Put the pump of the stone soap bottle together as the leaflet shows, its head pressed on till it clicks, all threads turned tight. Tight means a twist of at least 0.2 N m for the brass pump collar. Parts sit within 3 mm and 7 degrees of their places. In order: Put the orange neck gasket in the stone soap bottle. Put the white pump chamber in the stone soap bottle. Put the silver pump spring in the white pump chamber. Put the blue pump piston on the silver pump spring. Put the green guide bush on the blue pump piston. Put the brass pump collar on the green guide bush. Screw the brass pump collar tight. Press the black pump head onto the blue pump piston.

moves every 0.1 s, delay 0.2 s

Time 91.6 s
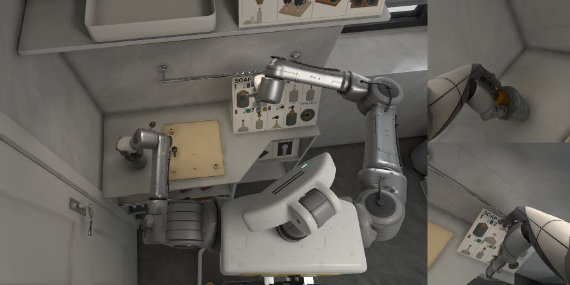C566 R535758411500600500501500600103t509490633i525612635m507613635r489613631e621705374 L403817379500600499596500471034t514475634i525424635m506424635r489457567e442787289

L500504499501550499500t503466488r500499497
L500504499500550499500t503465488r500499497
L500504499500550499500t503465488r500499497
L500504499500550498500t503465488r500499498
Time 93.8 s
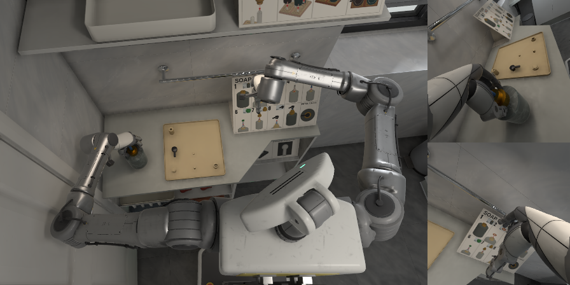C566 R534758412500600500501500600103t509490633i525612635m507613635r489613631e622705374 L403818380500600500424500435038t514477634i525423635m505423635r489453560e389738283

L501498498t499505500i500495500m500496500r500500501
L501496498t499508500i500490500m501492500r500502505
L501492499t499505500m501491501r500501505
L501488499i500497501m501496501r500501506
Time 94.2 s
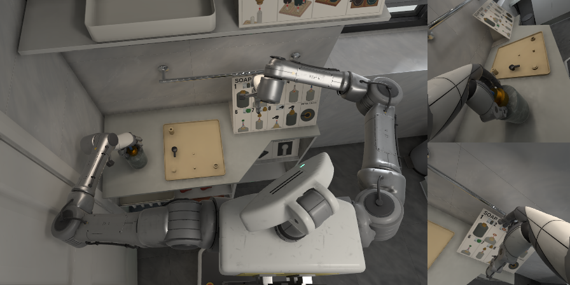C566 R534758412500600500501500600103t509490633i525612635m507613635r489613631e622705374 L403819379500600500424499435042t514479633i525421635m505421634r489453560e389739283

L501482499i500501501m501500501r500501505
L502476499i500502500r500502505
L501471499
L501468499
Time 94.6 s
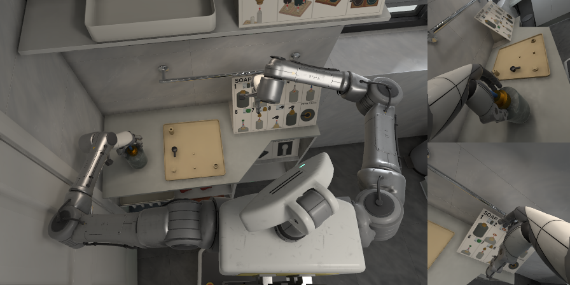C566 R534758412500600500501500600103t509490633i525612635m507613635r489613631e622705374 L403814379500600500424499435054t513484633i525414636m506414635r489455568e388736283

L501473499500503500500r500500501
L502485499500507499500
L505493500500511499500
L509496502500515500500
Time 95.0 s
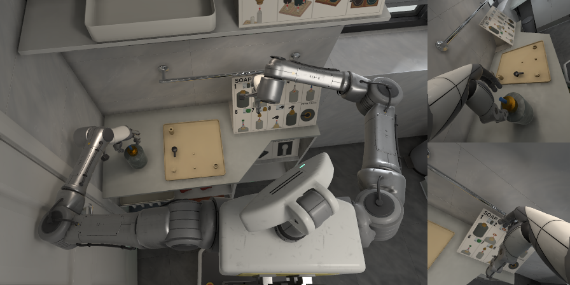C566 R534758411500600500501500600103t509490633i525612635m507613635r489613631e622705374 L403802379499600500423499437053t513484633i525415635m507415636r489457571e385729281

L515498504499517500500
L520499505499518500500
L526501507500518500500
L532504508500518500500
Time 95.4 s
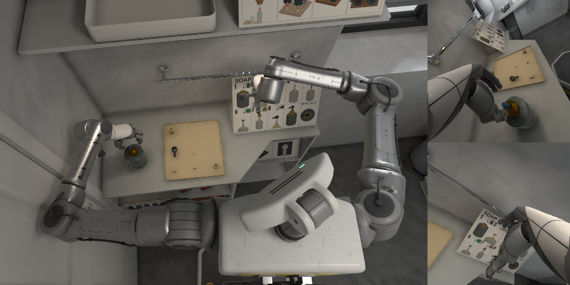C566 R534758412500600500501500600103t509490633i525612635m507613635r489613631e622705374 L406800381500600500411500454053t513484633i525415635m507415636r489456571e386730287

L538509510500518500500
L544512513500516500500
L547516514500513500500
L546520513500510500500
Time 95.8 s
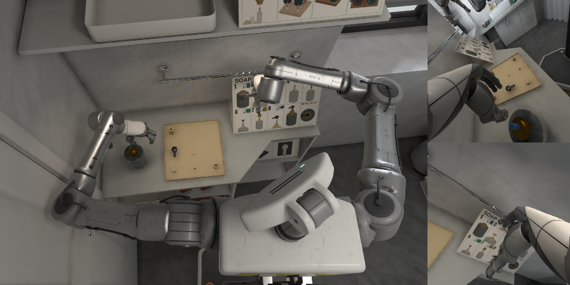C566 R534758411500600500501500600103t509490633i525612635m507613635r489613631e622705374 L419803385500600500402500480053t513484633i525415635m507415636r489456571e389735298

L539524510500508500500
L527528506500505500500
L517532503500503500500
L510535500501503500500
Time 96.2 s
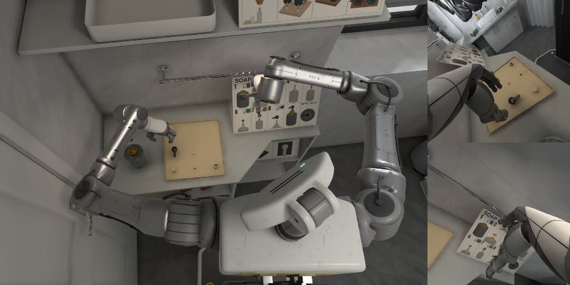C566 R534758412500600500501500600103t509490633i525612635m507613635r489613631e621705374 L438812391500600499400500496053t513484633i525415635m507415636r489456571e398745309

L508535499501502500500
L511532500
L511525501
L507517500
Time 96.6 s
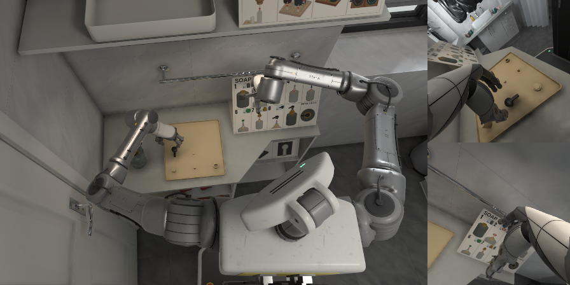C566 R534758411500600500501500600103t509490633i525612635m507613635r489613631e621705374 L443827392500600499400500501053t513484633i525415635m507415636r489456571e405753313

L502509499
L501503499501501500500
hold
hold
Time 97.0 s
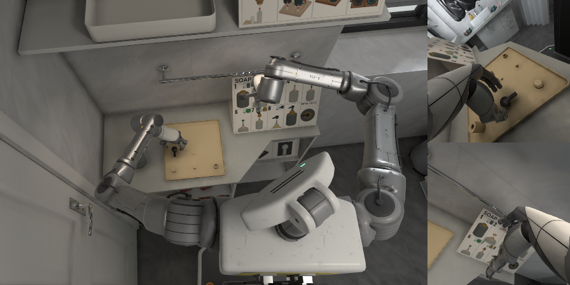C566 R534758412500600500501500600103t509490633i525612635m507613635r489613631e621705374 L446836392500600499400500501053t513484633i525415635m507415636r489456571e409757315

hold
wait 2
L501499498
hold
hold
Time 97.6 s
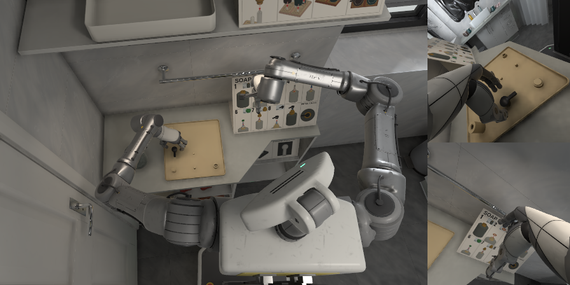C566 R534758412500600500501500600103t509490633i525612635m507613635r489613631e621705374 L446836392500600500400500502053t513484633i525415635m507415636r489456571e409757315

hold
L501501500t500497501i501503501m500504500
L500504500t501496501i501504501m500505500
L500506500t501495501i500505500m500506500
L501508500t501495500i500507500m500506500
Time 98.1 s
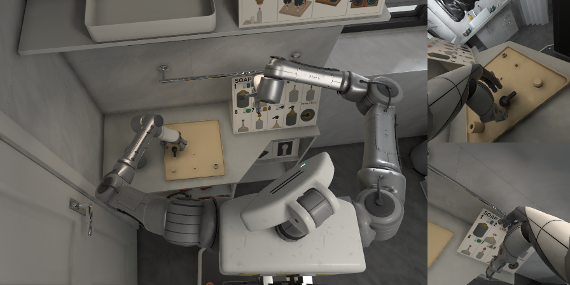C566 R534758412500600500501500600103t509490633i525612635m507613635r489613631e621705374 L446837392500600500400500502050t513482634i526416636m507417636r489456571e410757315

L501508499t501495500i500507500m500506500
L501506499t501495500i500506500m500506500
L501504499t501496500i500507500m500506500
L501502499t501495500i500507500m500506500
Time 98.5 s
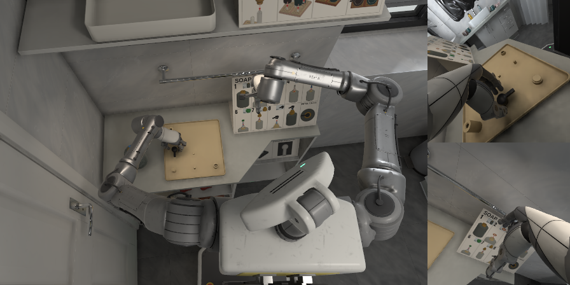C566 R534758412500600500501500600103t509490633i525612635m507613635r489613631e621705374 L446841393500600499400500502035t514476634i526425636m507425636r489456571e411759316

L501500499500499500500t501495500i500507500m500506500
Lt501495500i500507500m500506500
Lt500499499i500502499m500501499
Lt501489497i499506497m500505497r500500499
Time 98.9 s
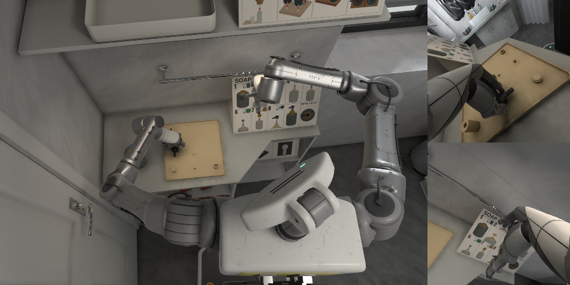C566 R534758412500600500501500600103t509490633i525612635m507613635r489613631e621705374 L446842393500600499400500501023t515471635i526432636m507432636r489456571e412759316

Lt502478493i498511496m499510495r500500497
Lt503471490i497515495m499513494
Lt503472490r500500497
L501496499t503473491i497515495m500513495r500500497
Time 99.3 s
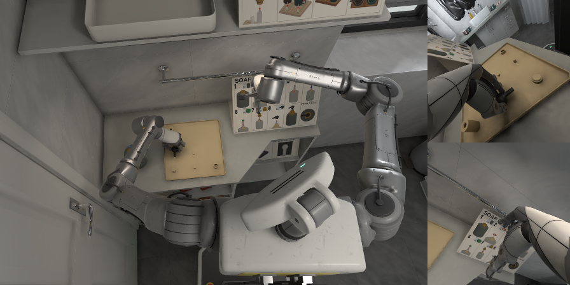C566 R534758412500600500501500600103t509490633i525612635m507613635r489613631e621705374 L446842393500600499400500501020t515469634i526433635m507433635r489456569e412759316

L501492499500501501500t502473491r500500497
L501487498t502473491r500500497
L500480498500503500500t502473490r500499497
L498473498500507500500t502473490r500499497
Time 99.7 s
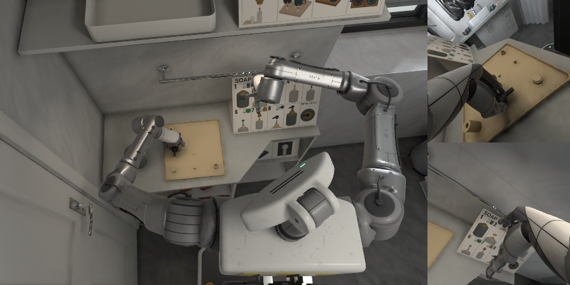C566 R534758412500600500501500600103t509490633i525612635m507613635r489613631e621705374 L446840393500600499400500502019t515469634i526433636m507433635r489456566e411759316

L493464499500510500500t502473490r500499497
L488456498500512500500t502473490r500499498
L483452497499513500500t502473490m499513494
L479451495499514499500t502473490r500498499
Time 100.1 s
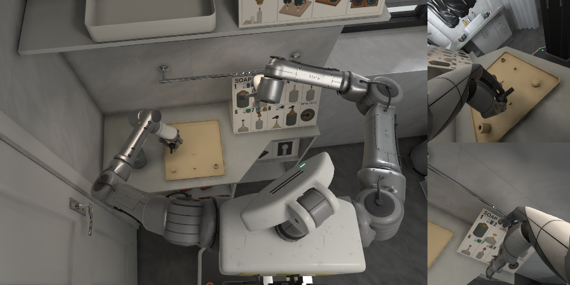C566 R534758412500600500501500600103t509490633i525612635m507613635r489613631e621705374 L443827392499600500401499513019t515469634i526433636m507433635r489455562e407754316

L475453492499515499500t502473490
L472455489499515500500t502473490
L467462486499515500500t502473490
L463470484499514500500t502473490
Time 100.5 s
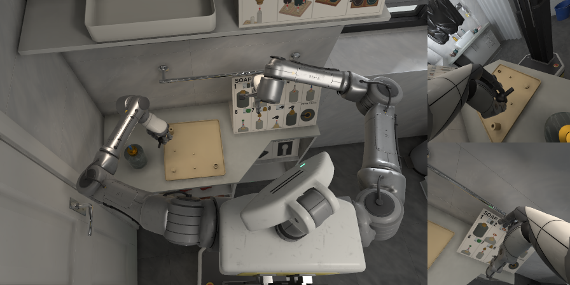C566 R534758412500600500501500600103t509490633i525612635m507613635r489613631e621705374 L433807390500600500406500534019t515468634i526433636m507433635r489453560e400743317

L458479484499514500500t502474490e490478500
L455488485499514500500t502474490
L458494488499512500500t502474490e496486504
L466499490499509500500t502474491e497485506
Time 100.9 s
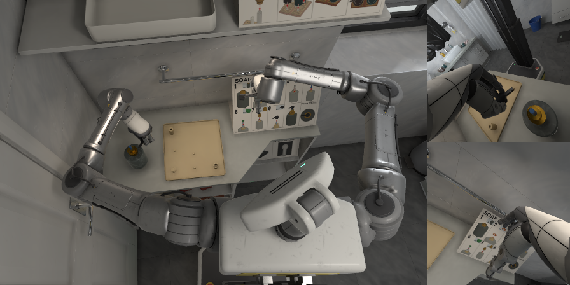C566 R534758411500600500501500600103t509490633i525612635m507613635r489613631e621705374 L416796384500600500415500553019t515469634i526433636m507433635r489453560e393732315

L477501494500507501500t502474491e499489507
L488502496500505501500t501474491
L496501497t501473491
Lt501473491
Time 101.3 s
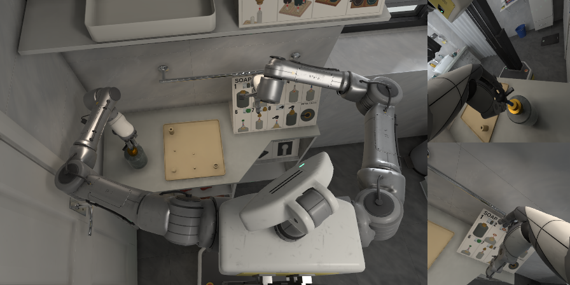C566 R534758412500600500501500600103t509490633i525612635m507613635r489613631e622705374 L403796380500600500423500563019t515469634i526433636m507433635r489453560e391726316

Lt501473491
Lt501473490
Lt501473490
L501499499t501473490
Lt501473490
Lt501473490
Lt501474490
Lt501474490
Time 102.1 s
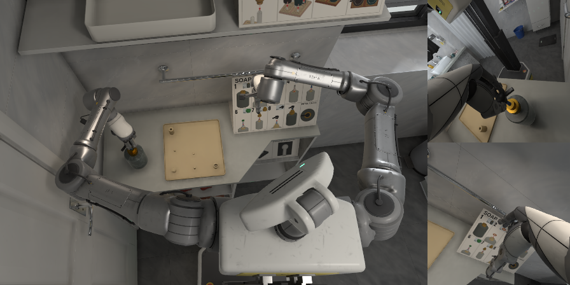C566 R534758412500600500501500600103t509490633i525612635m507613635r489613631e622705374 L402797380500600500423500564019t515469634i526433636m507433635r489453560e391726316

Lt501474491
Lt501474491
L501501499499501500500t501474491
L502503499497501500500t501474491
L502504499t501474491
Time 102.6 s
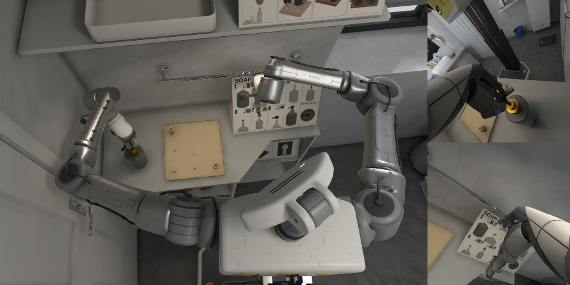C566 R534758412500600500501500600103t509490633i525612635m507613635r489613631e622705374 L402797380500600499423500564019t515469634i526433636m507433635r489453560e391726316

L502504499t501474491
L501504499t501474491
L501504499t500474491
L501504499t500474491
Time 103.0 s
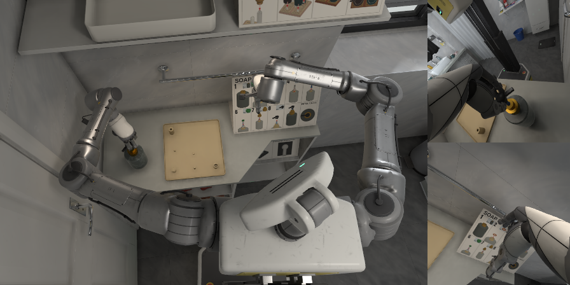C566 R534758412500600500501500600103t509490633i525612635m507613635r489613631e622705374 L403799380500600497424502565019t515469634i526433636m507433635r489453560e393727318

L502505498t500474491
L502507499t500474491
L501508499t500474491
Lt500474491m499512495
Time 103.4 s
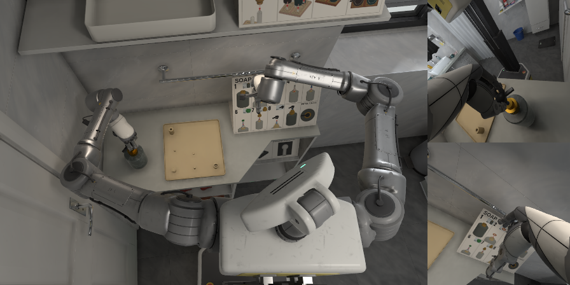C566 R535758411500600500501500600103t509490633i525612635m507613635r489613631e621705374 L403801380500600497424502565019t515469634i526434636m507434635r489453560e393728318

Lt500474491
L501502498t500474491
L501499498t500474491i497516494
Lt500474491
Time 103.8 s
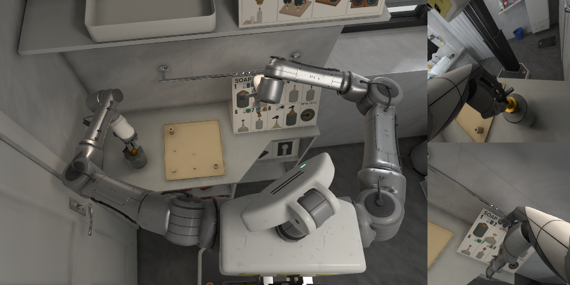C566 R534758412500600500501500600103t509490633i525612635m507613635r489613631e621705374 L403802380500600497424502565019t515469634i526434636m506434635r489453560e394729319

L501498498t500474491
Lt500474491
Lt500474491
Lt499474491
Lt499474491
Lt499474491
Lt499474491
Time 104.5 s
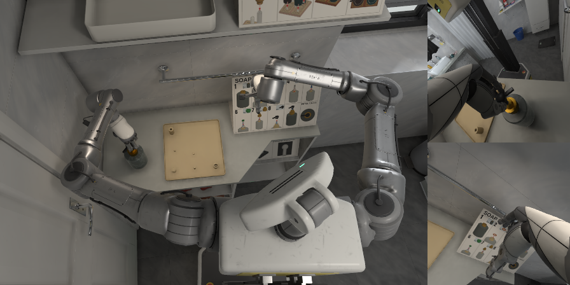C566 R534758412500600500501500600103t509490633i525612635m507613635r489613631e622705374 L403802380500600497424502565019t515469634i525434636m506434635r489453560e393729318

L501499499t499485496i499509497m500507498
Lt500499500i500501500m500501500
L502500499t500501500i500499500m500499500
hold
L501501499i500499500m500499500
L501501499500499501500t500500499i500499500m500499500
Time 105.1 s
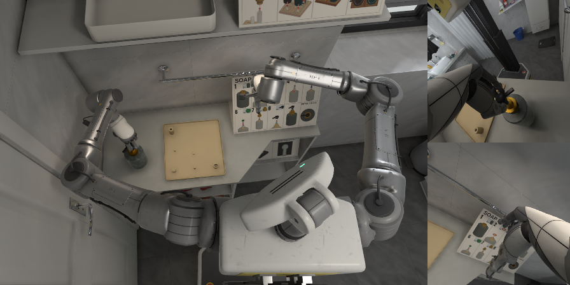C566 R534758412500600500501500600103t509490633i525612635m507613635r489613631e622705374 L403802380500600497424502565022t515471634i526433636m506433635r489453560e393729318

L501499499t499504500i499495500m500495500
L501496498500500500500t499508500i499489499m500490500r500502505
L501492498t498510500i500488499m500489500r500503507
L501488499t498510500i500489500m501489500r500503507
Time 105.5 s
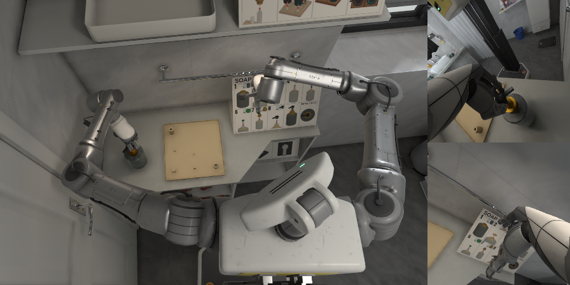C566 R534758412500600500501500600103t509490633i525612635m507613635r489613631e621705374 L403802380499600497423501564026t515472633i526430636m506430635r489453560e394729318

L502484500t498510500i500490500m501489500r500501505e499492503
L505480500t498510500i500490500m501489500r500500504e497485505
L513479503t498510500i500490500m500490500e498484507
L524480507t499505500e501490509
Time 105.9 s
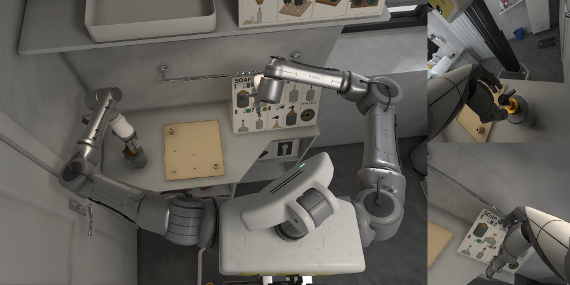C566 R534758411500600500501500600103t509490633i525612635m507613635r489613631e622705374 L403798380499600497423502564053t513485634i525415635m507416635r489457569e392727318

L534483509
L541489507
L541492502m500499500
L532492493
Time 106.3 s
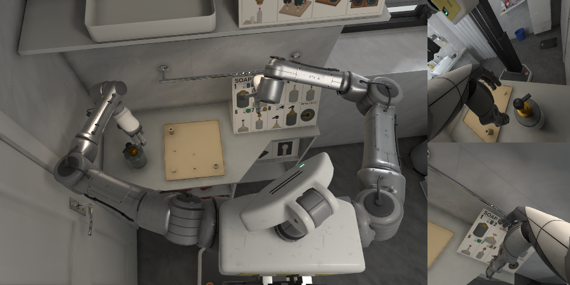C566 R534758411500600500501500600103t509490633i525612635m507613635r489613631e622705374 L410791383499600497423501564071t511493634i525406635m507406635r489456571e392721320

L523492487
L514495485
L508497489
L504498494
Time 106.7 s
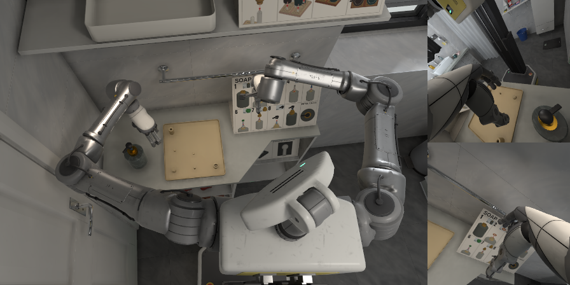C566 R534758412500600499501501600103t509490633i525612635m507613635r489613631e621705374 L426787382499600497424501564071t511493634i525405635m507405635r489456571e392722319

hold
hold
hold
hold
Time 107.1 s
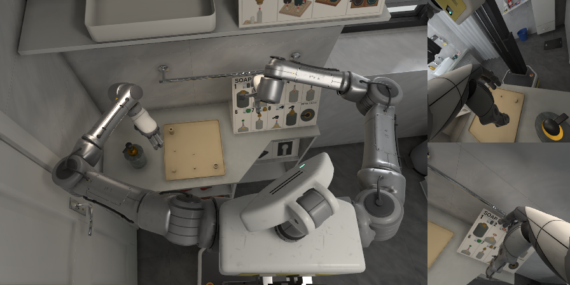C566 R534758411500600500501500600103t509490633i525612635m507613635r489613631e621705374 L428787379499600497423502564071t511493634i525405635m507405635r489456571e391721318

hold
hold
hold
hold
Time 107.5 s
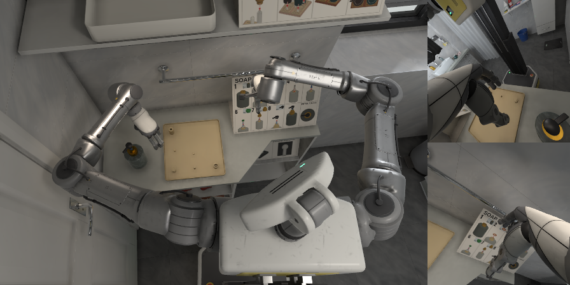C566 R534758411500600500501500600103t509490633i525612635m507613635r489613631e621705374 L428787379500600497423502564071t511493634i525405635m507405635r489456571e391721318

L501499499
hold
hold
hold
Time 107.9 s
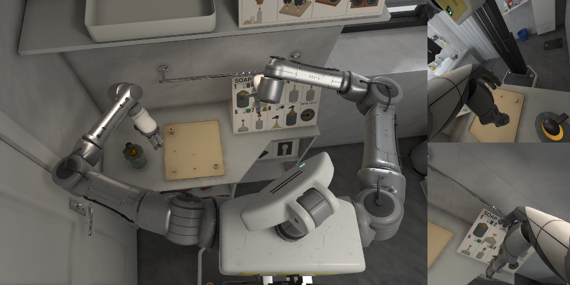C566 R534758412500600500501500600103t509490633i525612635m507613635r489613631e621705374 L428787379500600497423502564071t511493634i525405635m507405635r489456571e391721318

done
